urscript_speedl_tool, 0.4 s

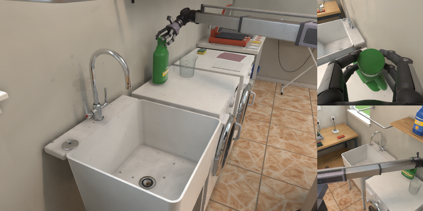R 19 336 1463, -67 57 -49, -60 -1 80, 35, tips 19 -24 145, 18 27 145, -18 34 146, -18 -32 145. Camera 1462, 0 48 88, 100 -1 0

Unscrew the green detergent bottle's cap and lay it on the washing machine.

speedl(in_tool([0.006, -0.056, 0.020, 0.55, -0.03, -0.38]), a=5)
rq_move(214)
set_thumb([0.000, 0.000, 0.000])
set_index([0.000, 0.000, 0.000])
set_middle([0.000, 0.000, 0.000])
set_ring([0.000, 0.000, 0.000])
